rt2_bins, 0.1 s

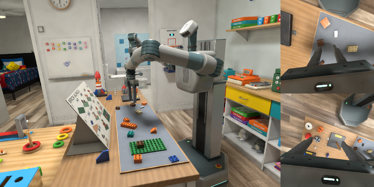R 363 -471 1050, 0 0 -100, 0 100 0, 128. L 510 -102 828, 0 1 -100, -27 96 1, 49. Base. Camera 859 1078 1224, -32 -91 -27, -94 34 -5

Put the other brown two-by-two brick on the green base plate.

0 128 128 128 128 128 128 0 127 123 125 128 128 131 157 128 128 128
